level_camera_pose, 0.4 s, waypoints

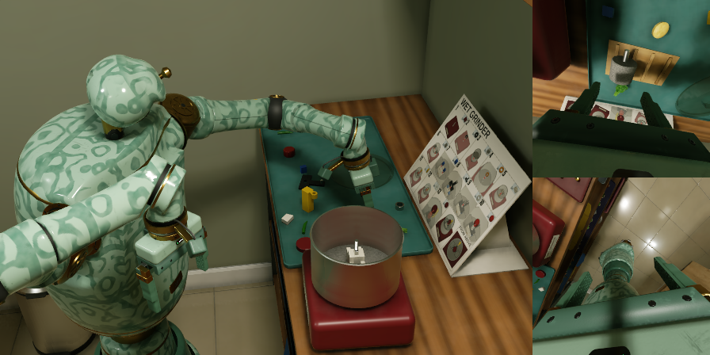R -195 763 800, 1 100 0, -60 0 -80, 110. L 198 969 1282, 23 97 2, -8 0 100, 72. Base. Camera 1091, -3 57 82, 100 6 0
R451691450501600500440500420110 L550742571523597502492500600072 B500500500

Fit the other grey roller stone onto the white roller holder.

L550763571524597502491500600072
